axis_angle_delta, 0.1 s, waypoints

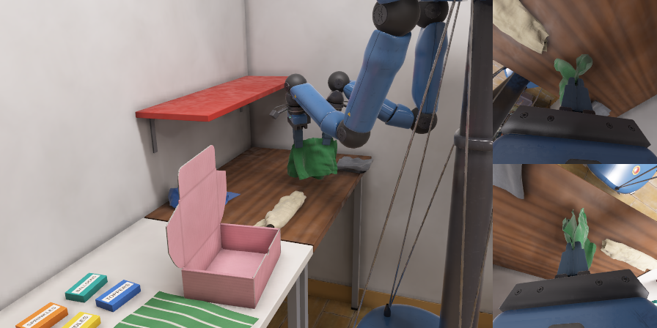R 393 -107 181, 20 2 -98, -64 76 -11, 3. L 472 -38 181, 3 -13 -99, 64 -76 12, 4. Base. Camera -228 1458 642, 50 -81 -31, -86 -51 -5

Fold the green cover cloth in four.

right position: 0.9 1.7 0.1; rotation: -0.21 -0.13 0.97 10.9; gripper: 0.0
left position: -0.2 3.2 0.1; rotation: -0.14 -0.10 0.98 10.7; gripper: 0.0
base: 0.0 -0.1 0.0
